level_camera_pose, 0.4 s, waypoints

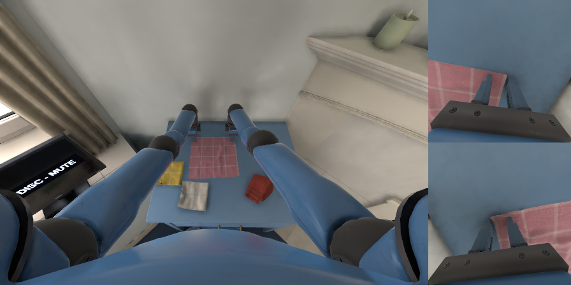R 108 794 573, 0 100 0, 2 0 -100, 33. L -123 795 571, 0 100 0, -2 0 100, 34. Base. Head 0 56. Camera 987, 0 83 56, 100 0 0
R527699393500600500502500400033 L469699393500600500498500600034 B500500500 E500500

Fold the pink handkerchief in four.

R527700393500600500502500400023 L469700392500600500498500600023
